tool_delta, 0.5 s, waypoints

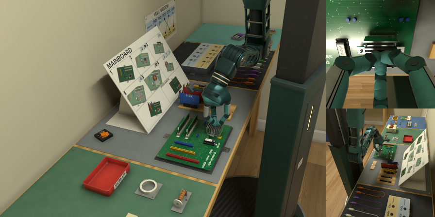R 140 668 930, -1 100 0, 82 1 57, 0, tips 0 -6 152, 6 3 152, -5 3 152. Base. Camera 723, -4 54 84, 100 7 0

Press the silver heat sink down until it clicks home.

R500497501500500500565t500539465i456475444m545474443 B500500500
